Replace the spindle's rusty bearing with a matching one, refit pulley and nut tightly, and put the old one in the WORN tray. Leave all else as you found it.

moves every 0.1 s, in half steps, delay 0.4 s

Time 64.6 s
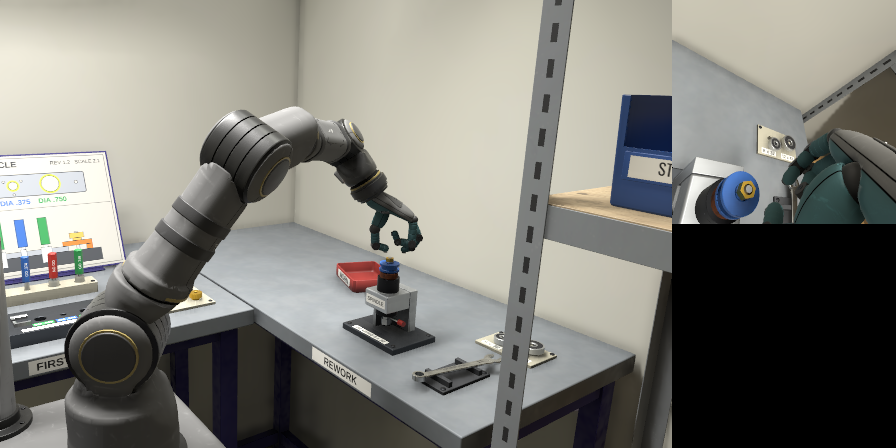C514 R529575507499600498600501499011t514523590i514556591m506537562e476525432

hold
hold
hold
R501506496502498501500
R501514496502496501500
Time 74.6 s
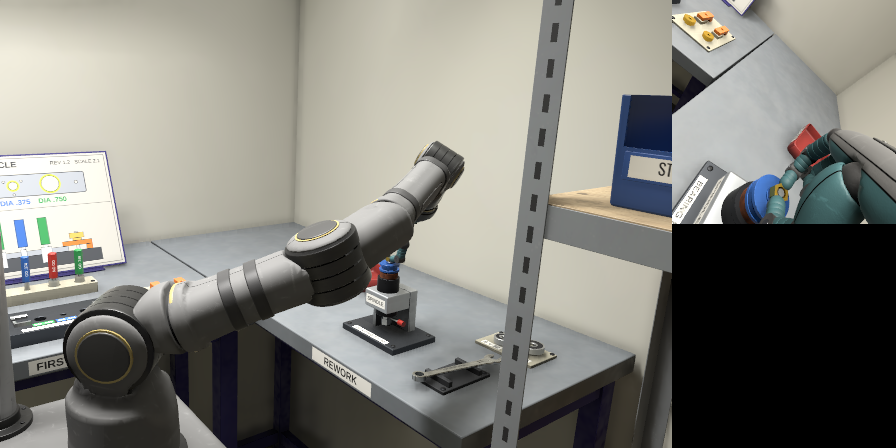C514 R529581512500600500457500590003t515528590i515549591m505537553e501555427

R501500498501528498500t501500500i500499500
R502498499501566498500t500499500i500501500e490470435
R503498497500604500500t500498500i500502500
R501498496500628500500t500498500i500503500
R497500495502638501500t500497500i500503500e422384460
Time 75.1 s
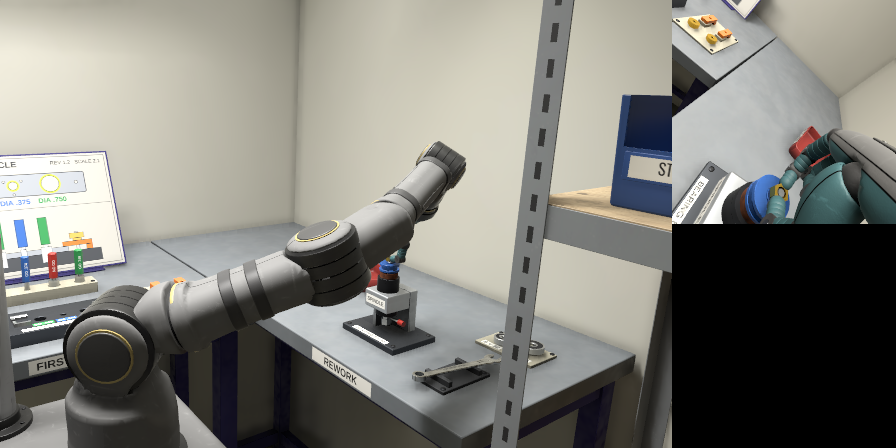C514 R529581512499600500457500590003t515528590i515549591m505537553e501555427

R497502495502640501500
R497504497502642501500i500502500
R499500498502642499500t499500500m500499504e402412575
R501496498503642497500t500501500m500499506
R501494498503644497500i499501501m500499506
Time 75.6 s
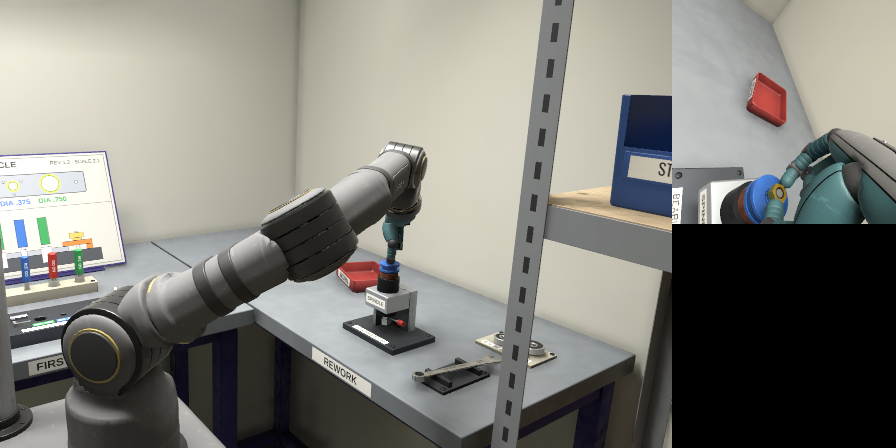C514 R529580511500600499517501599007t515525591i515552591m505537553e494541415

R501492498501640496500t500503500i499498501m500500506e493516602
R500494500501620498500t500505500i500495500
R501498498499592498500
R501500498498546499500t500502498i500497498
R501502498498500499500t501509495i501492495m500500498
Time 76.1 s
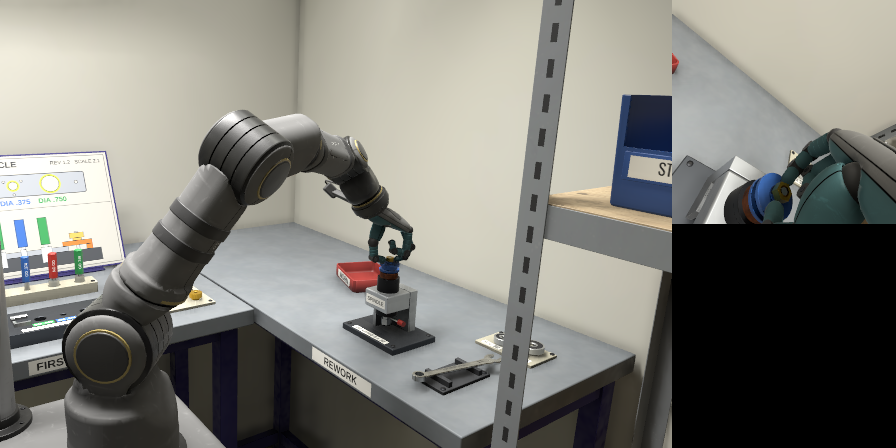C514 R528581511499600500596501526009t515524591i515554591m505536558e476524429

R504502501499444502500t502513492i502489493m500500497
R504500501499400502500t502512494e490468420
R506500502499372502500t502513494i502489495m500500497
R503502503499360502500i502490495e516494398
R503502505500356500500t501512495m500500497
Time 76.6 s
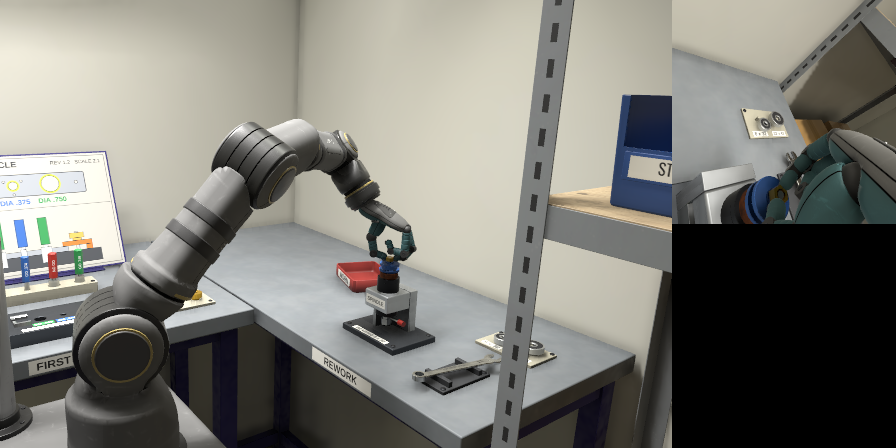C514 R528580511501600500595500469004t514526590i515550591m505536562e477529441

R503502505502356501500t501510495i502492496e579562409
R501500504502356499500t500509496m500500497
R501496504504358501500t500508497i501493497
R501496504504356501500t500507497i500494497m500500498e599632504
R501496504504360501500m500501498
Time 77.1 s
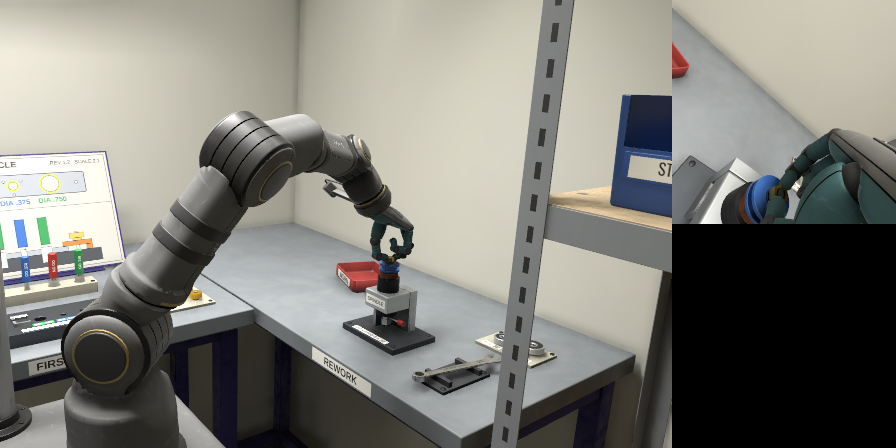C514 R529580511499600499585501552003t515527590i515549591m506536557e478525423

R499498504504378501500t501506497i501495497
R499500504504406501500t500504498i501497498
R500500500501452502500t499502499i500499499m500500501
R501500498499500502500t499500500i500501500m500499501
R501498496500556500500t500499500i500501500e491474447
